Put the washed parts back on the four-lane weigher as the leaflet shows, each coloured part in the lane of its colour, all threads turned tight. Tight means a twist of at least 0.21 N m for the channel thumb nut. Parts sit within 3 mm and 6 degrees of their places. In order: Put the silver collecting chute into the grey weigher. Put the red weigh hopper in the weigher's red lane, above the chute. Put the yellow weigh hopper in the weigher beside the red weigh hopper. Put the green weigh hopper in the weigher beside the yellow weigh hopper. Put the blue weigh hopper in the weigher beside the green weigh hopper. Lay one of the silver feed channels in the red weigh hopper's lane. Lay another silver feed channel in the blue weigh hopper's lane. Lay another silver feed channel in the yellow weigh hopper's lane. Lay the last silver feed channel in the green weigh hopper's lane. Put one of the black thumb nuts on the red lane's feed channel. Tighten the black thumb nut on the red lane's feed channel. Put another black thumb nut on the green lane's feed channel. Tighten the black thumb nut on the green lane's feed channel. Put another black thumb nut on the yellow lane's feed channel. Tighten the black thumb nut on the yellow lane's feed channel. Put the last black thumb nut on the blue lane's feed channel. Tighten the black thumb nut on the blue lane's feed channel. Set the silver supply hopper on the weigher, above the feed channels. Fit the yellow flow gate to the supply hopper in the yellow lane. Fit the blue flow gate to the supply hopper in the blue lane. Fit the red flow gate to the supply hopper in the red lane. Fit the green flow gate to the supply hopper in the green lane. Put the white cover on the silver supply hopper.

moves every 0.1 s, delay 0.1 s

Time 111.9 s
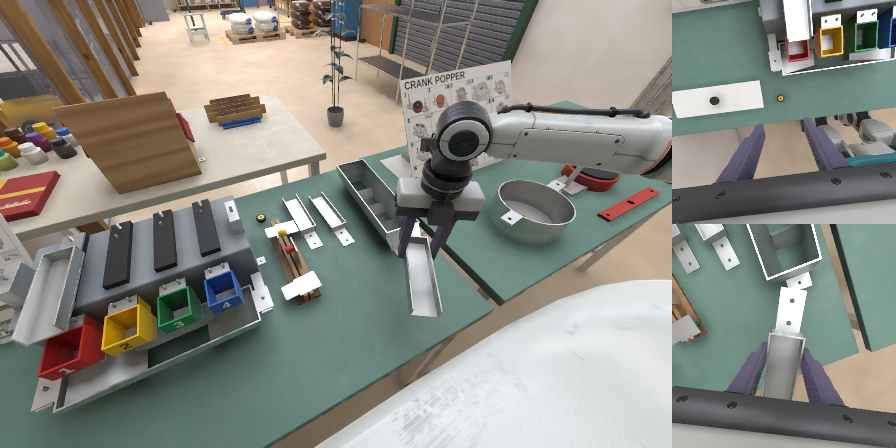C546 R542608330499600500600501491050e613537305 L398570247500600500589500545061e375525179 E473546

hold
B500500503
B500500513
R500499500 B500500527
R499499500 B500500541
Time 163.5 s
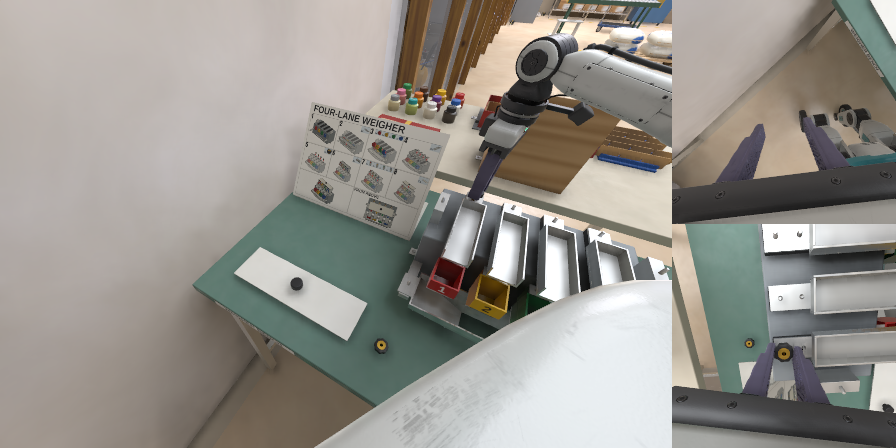C546 R582596365500600500433500426037e618537300 L398570247500600500589500546061e375525179 E473546

R500500500500496500500
R500498500500479500500
R500498500500460500500
R500500500500451500500
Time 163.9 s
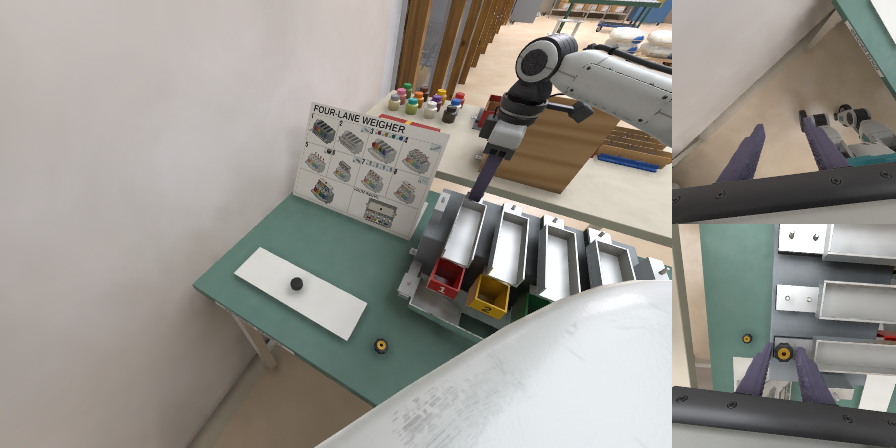C546 R582596365500600500458500409037e618537300 L398570247500600500589500546061e375525179 E473546

R500500500500449500500
R500500500500449500500
R500500500500450500500
R500500500500450500500
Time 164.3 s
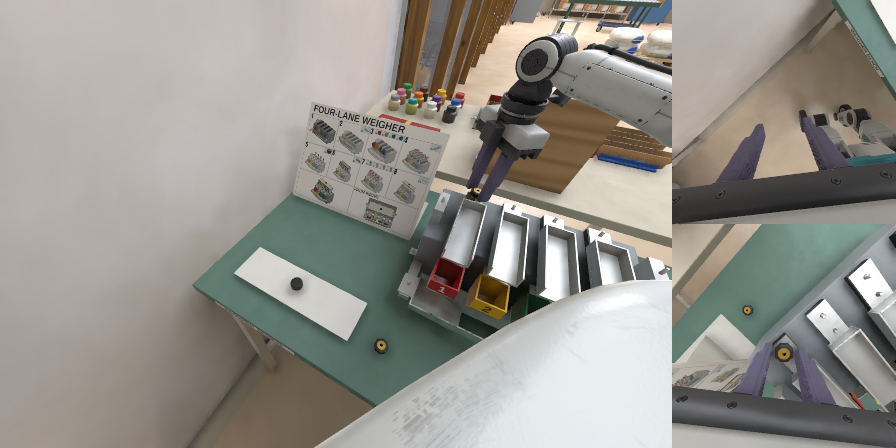C546 R582596365500600500533500406037e618537300 L398570247500600500589500546061e375525179 E473546

R500500500500449500500
R500500500500449500500
R500500500500450500500
R500500500500450500500e500497500 Le501500500
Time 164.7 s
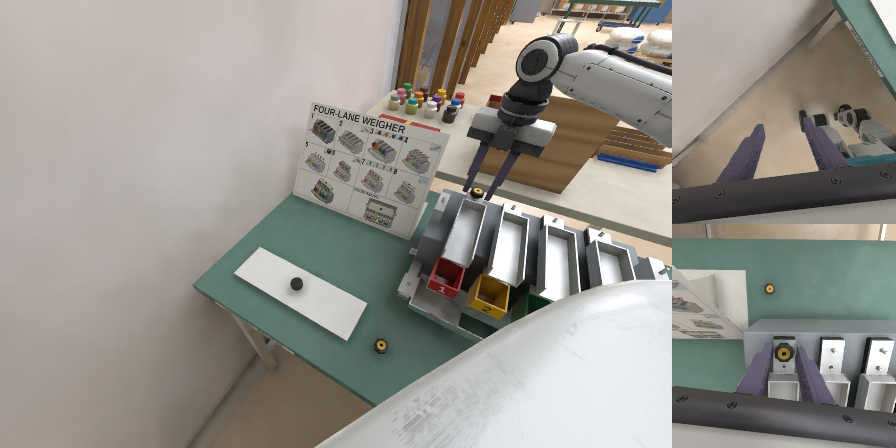C546 R582596365500600500589500454037e618538300 L398570247500600500589500546061e375525179 E473546

R500500500500449500500
R500499500500449500500
R500500500500450500500
R500500500500450500500
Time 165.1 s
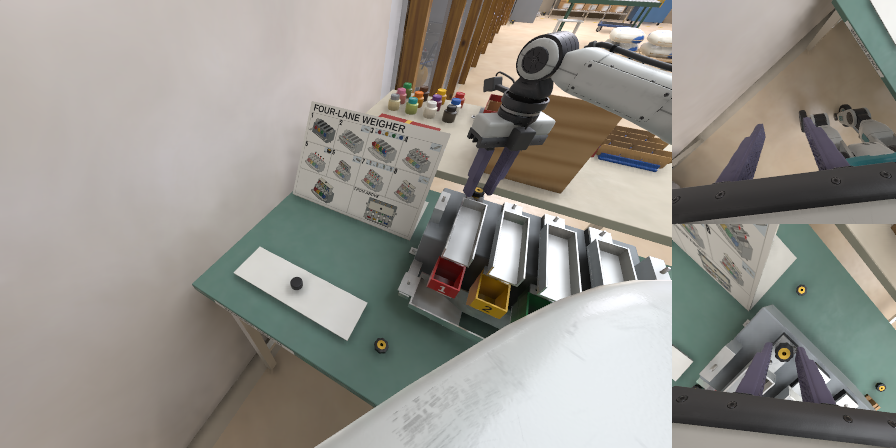C546 R582595365500600500596500529037e618537300 L398570247500600500589500546061e375524179 E473546

R500501500500449500500
R500500500500449500500
R500500500500450500500
R500500500500450500500
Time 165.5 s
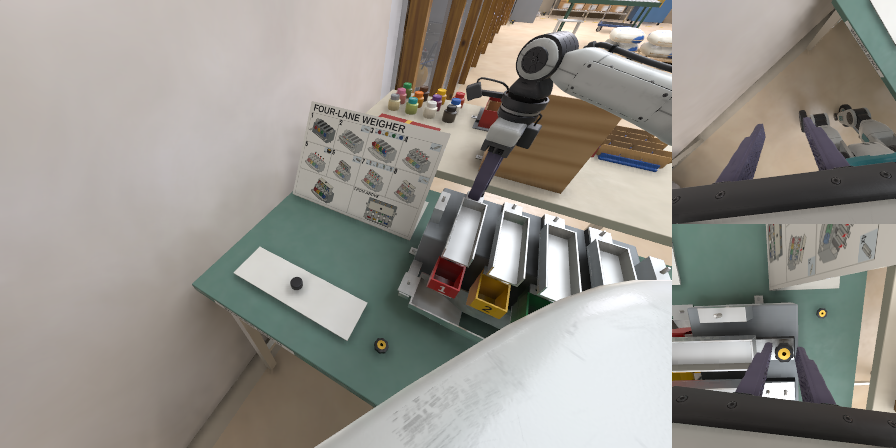C546 R582595365500600499549501587037e618537300 L398570247500600500589500546061e375524179 E473546

R500500500501449500500
R500500500501449500500
R500500500500450500500
R500500500500450500500
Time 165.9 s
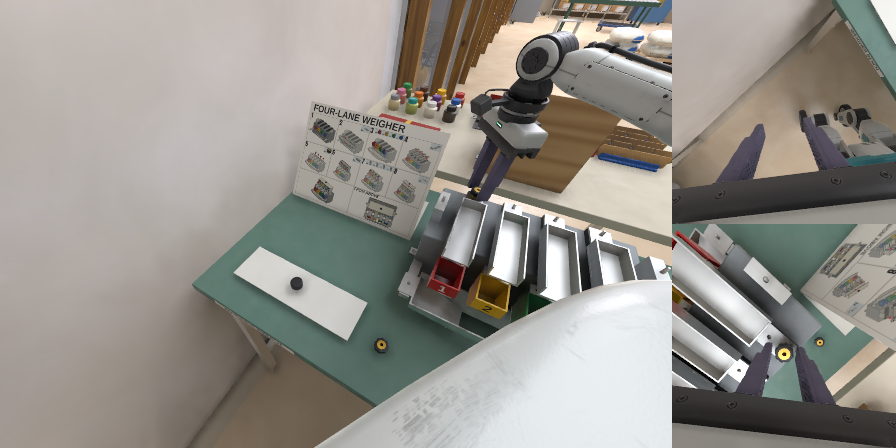C546 R582595365500600500476500597037e618537300 L398570247500600500589500546061e375524179 E473546

R500500501500449500500e501497499
R500500500500449500500 Le499503501
R500500500500453500500
R500500500500471500500
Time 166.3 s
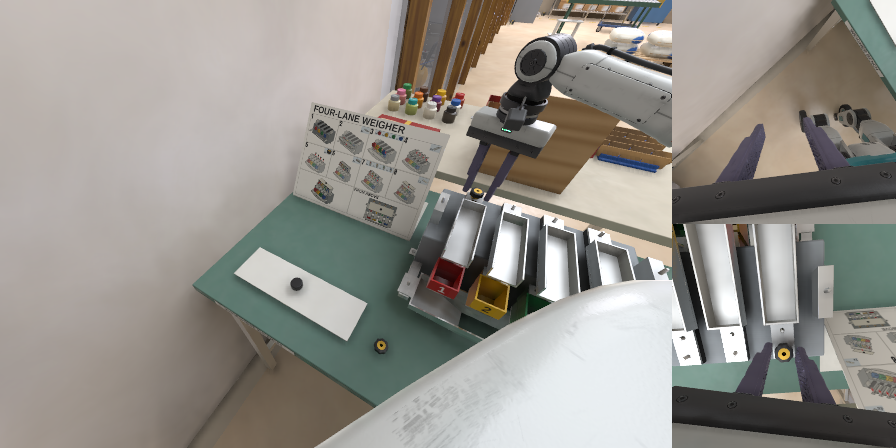C546 R582596365500600500416500555037e618537300 L398570247500600500589500546061e375525179 E473546

R500499500501490500500
R500500500
R500500500500500500500
hold
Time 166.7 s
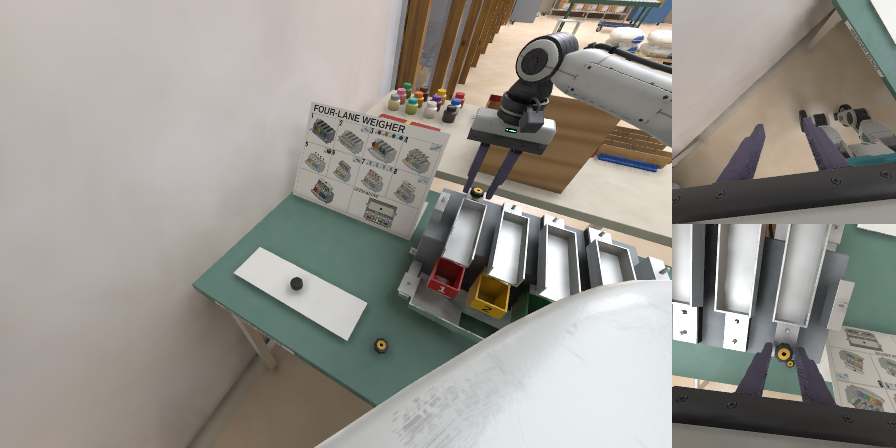C546 R582595365500600500412500547037e618537300 L398570247500600500589500546061e375525179 E473546

hold
R500500500500500500494
hold
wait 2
R500500500500501500494
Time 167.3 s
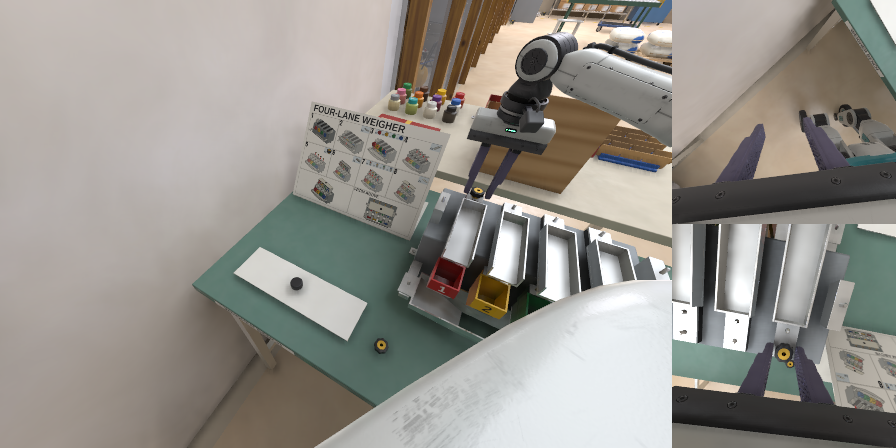C546 R582595365500600500411500546031e618537300 L398570247500600500589500546061e375525179 E473546

hold
R500500500500503500500
R500501500500521500494
R500501500500540500500
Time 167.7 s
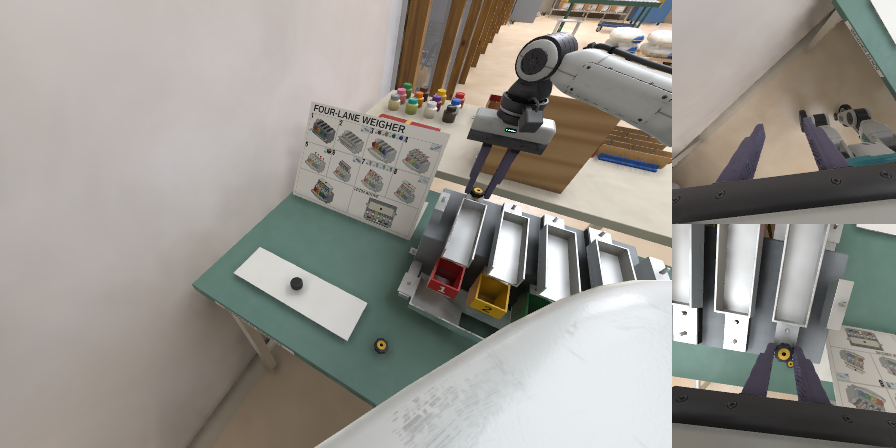C546 R582595365500600500415500552029e618537300 L398570247500600500589500546061e375525179 E473546

R500501500500549500500
R500501500500550500500e500497500 Le501500500
R500501500500551500500
R500501500500551500500
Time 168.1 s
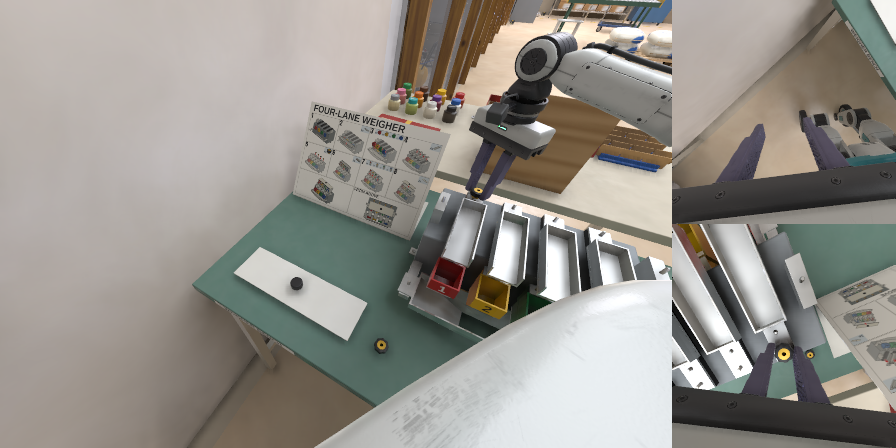C546 R582595365500600500471500596029e618536300 L398569247500600500589500546061e375525179 E473546

R500501500500550500500
R500501500500550500500
R500501500500551500500
R500501500500551500500
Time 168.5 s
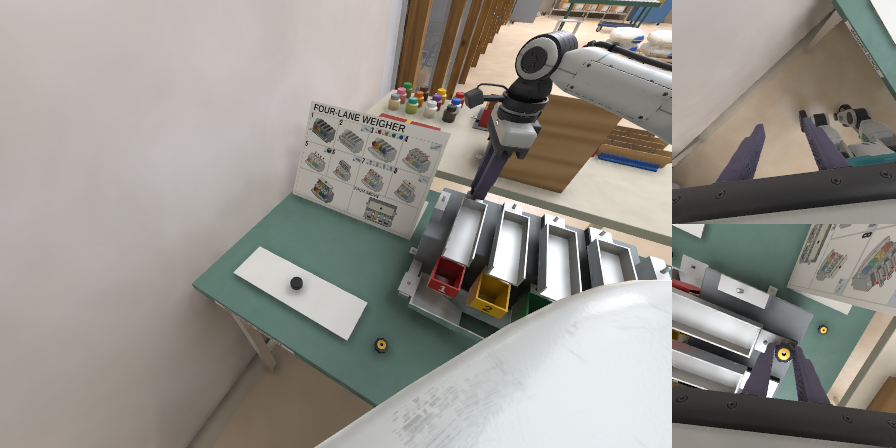C546 R582595365500600500545500589029e618537300 L398569247500600500589500546061e375525179 E473546

R500501500500551500500
R500501500500551500500
R500501500500550500500
R500501499500550500500
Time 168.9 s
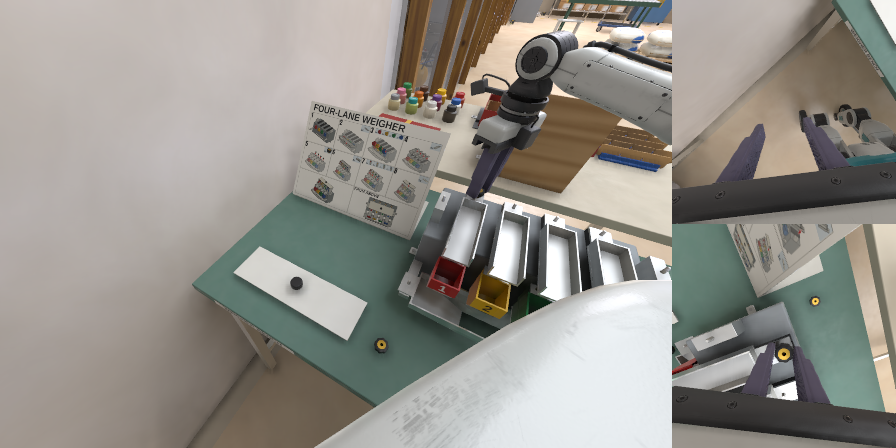C546 R582595365500600500594500533029e618537300 L398569247500600500589500546061e375525179 E473546

R500501499500551500500
R500501499500551500500
R500501500500550500500e502498499
R500501500500550500500
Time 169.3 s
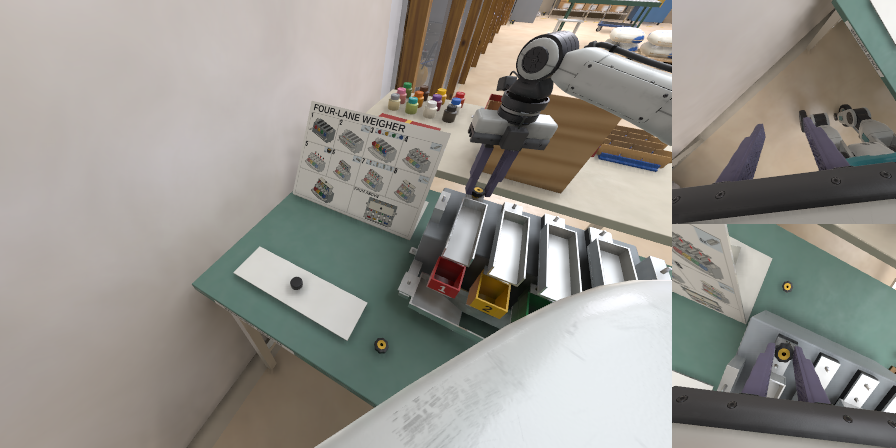C546 R582595365500600500591500459029e618537300 L398569247500600500589500546061e375524179 E473546

R500501500500551500500
R500501500500551500500
R500501500500551500500
R500501500500551500500
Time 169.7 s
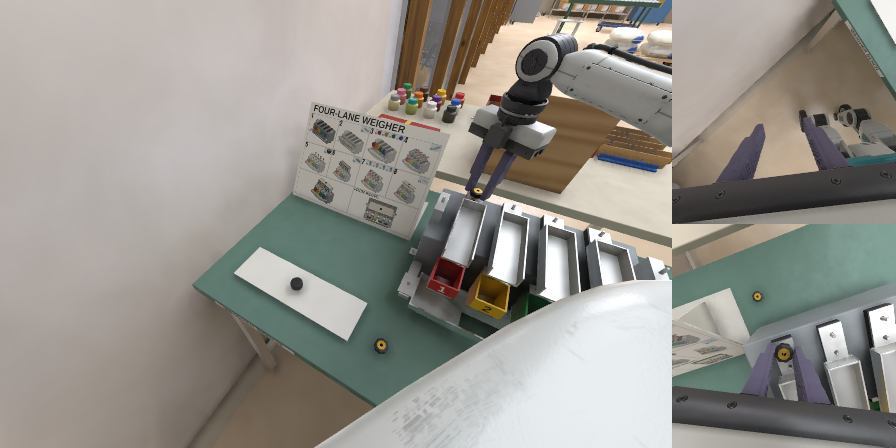C546 R582596365500600500537500407029e618537300 L398570247500600500589500546061e375525179 E473546

R500501500500550500500
R500501500500550500500
R500501500500551500500
R500501500500547500500
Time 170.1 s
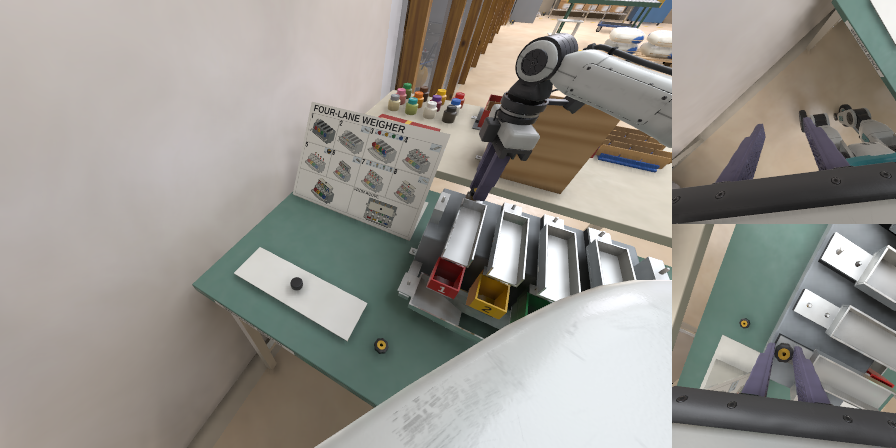C546 R582596365500600500463500407029e618538300 L398570247500600500589500546061e375525179 E473546

R500501500500529500500
R500501500500511500500
hold
hold
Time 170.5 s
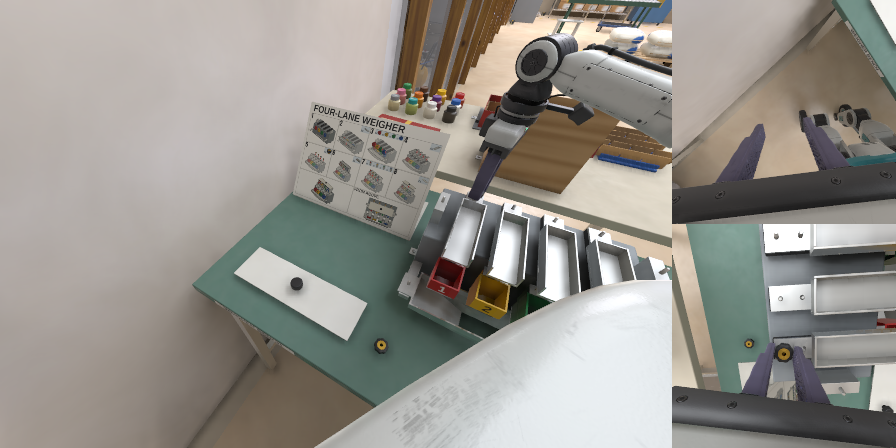C546 R582596365500600500432500426029e618538300 L398570247500600500589500546061e375525179 E473546

R500500500500500500510
R500500500500500500508
hold
hold
hold
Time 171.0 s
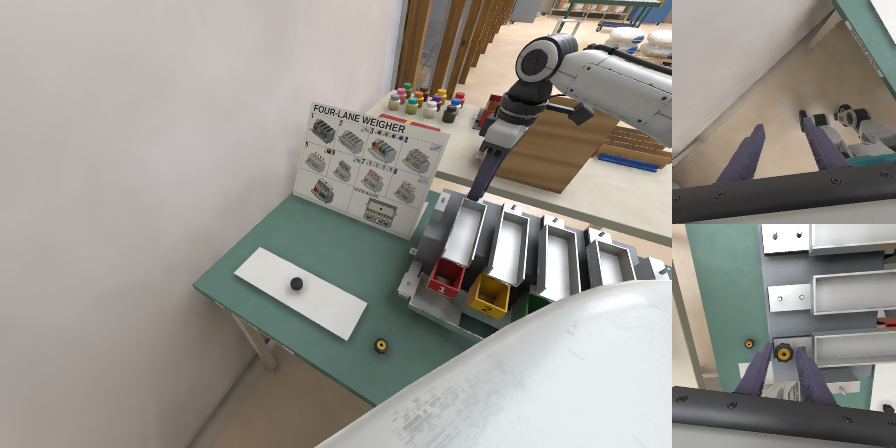C546 R582596365500600500432500426037e618538300 L398570247500600500589500546061e375525179 E473546

hold
R500500500500496500500
R500500500500478500500
R500500500500458500500
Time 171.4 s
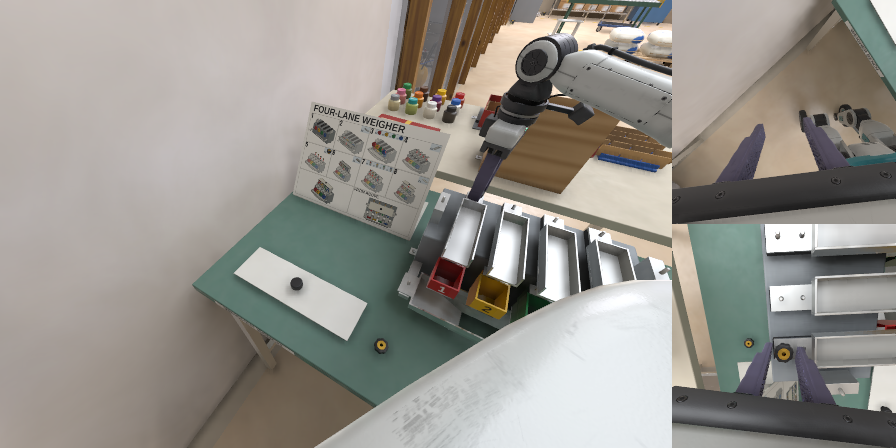C546 R582596365500600500443500418037e618538300 L398570247500600500589500546061e375525179 E473546

R500500500500450500500
R500500500500448500500
R500500500500448500500
R500500500500448500500
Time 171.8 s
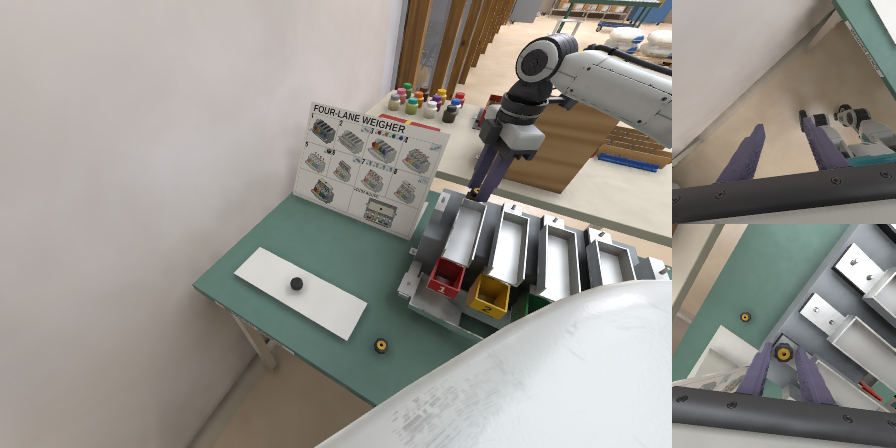C546 R582596365500600500517500401037e618538299 L398570247500600500589500546061e375525179 E473546

R500500500500448500500
R500500500500448500500
R500500500500448500500
R500500500500448500500
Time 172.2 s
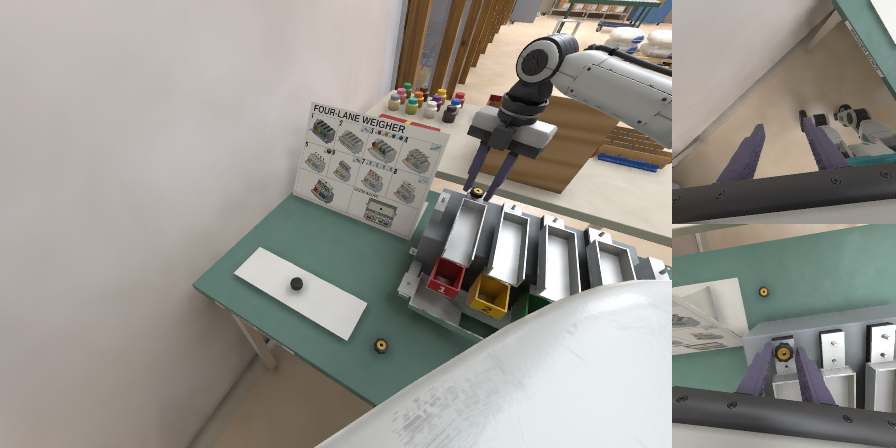C546 R582596365500600500582500442037e618538299 L398570247500600500589500546061e375525179 E473546

R500500500500448500500
R500500500500448500500
R500500500500448500500
R500500500500448500500
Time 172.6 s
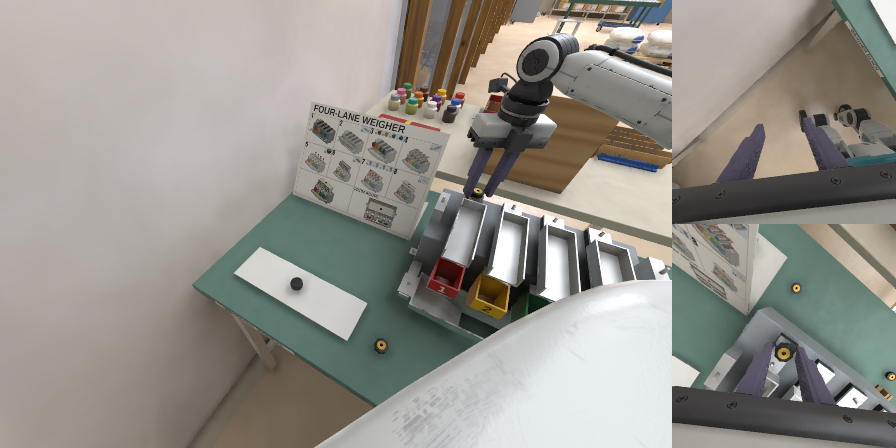C546 R582596365499600500599501517037e618538299 L398570247500600500589500546061e375525179 E473546

R500500500500448499500e499497501 Le500501500
R500500500500448499500
R499500500500448500500
R500500500500448500500
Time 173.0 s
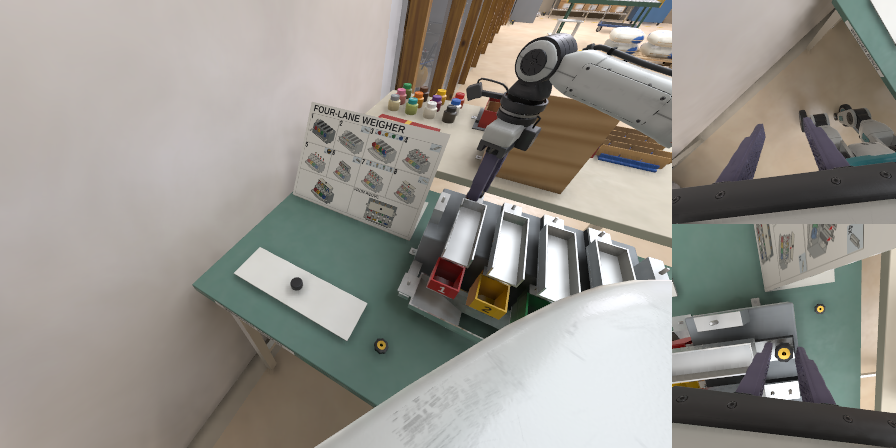C546 R582596365500600500558500582037e618538300 L398570247500600500589500546061e375525179 E473546

R500500501500448500500
R500500500500448500500
R500500500500448500500
R500500500500448500500
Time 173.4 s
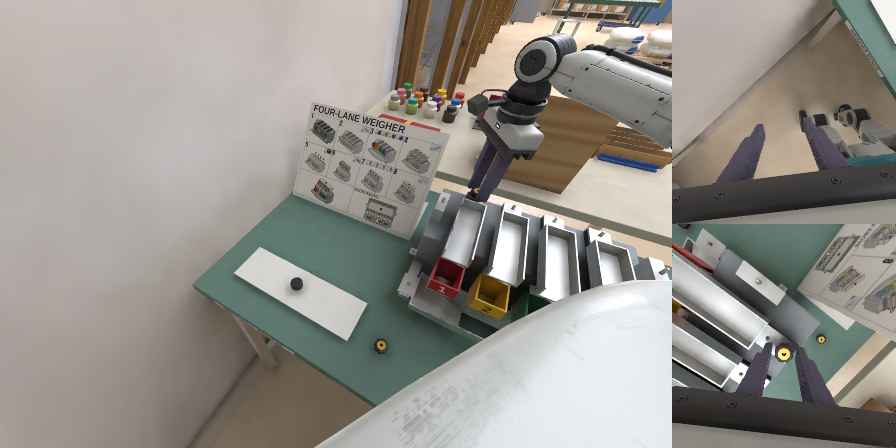C546 R582596365500600500483500599037e618538300 L398570247500600500589500546061e375525179 E473546

R500500500500448500500
R500500500500448500500
R500500500500448500500
R500500500500448500500
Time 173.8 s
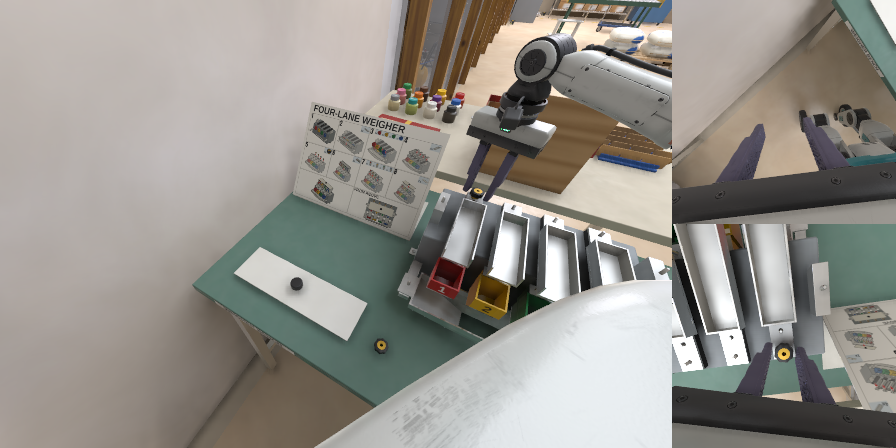C546 R582596365500600500418500558037e618538300 L398570247500600500589500546061e375525179 E473546

R500500500500448500500
R500500500500452500500
R500500500500470500500
R500500500500489500500
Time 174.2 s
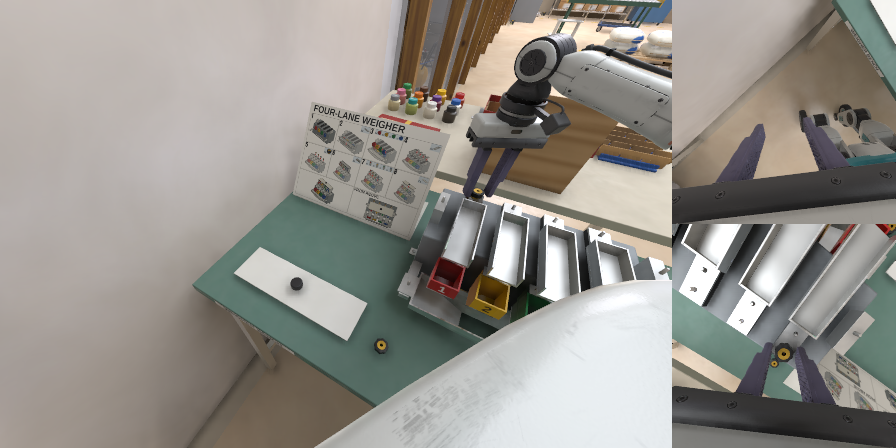C546 R582596365500600500400500497037e618539300 L398570247500600500589500546061e375525179 E473546

hold
hold
R500500500500501500494
hold
hold
